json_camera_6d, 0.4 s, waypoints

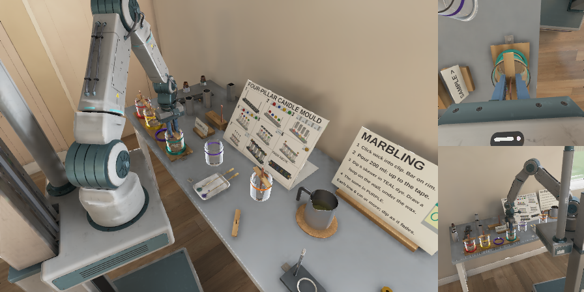R -201 -66 1114, 3 76 65, -82 39 -42, 18. Base. Camera 784, -2 -76 -65
{"arm": {"position": [-0.201, -0.066, 1.114], "rotation": [0.575, 0.515, -0.635, -0.817, 0.395, -0.420], "gripper": 0.018}, "base": [0.000, 0.000, 0.000]}

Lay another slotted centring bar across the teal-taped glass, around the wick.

{"arm": {"position": [-0.201, -0.065, 1.115], "rotation": [0.575, 0.515, -0.636, -0.818, 0.388, -0.426], "gripper": 0.030}, "base": [0.000, 0.000, 0.000]}
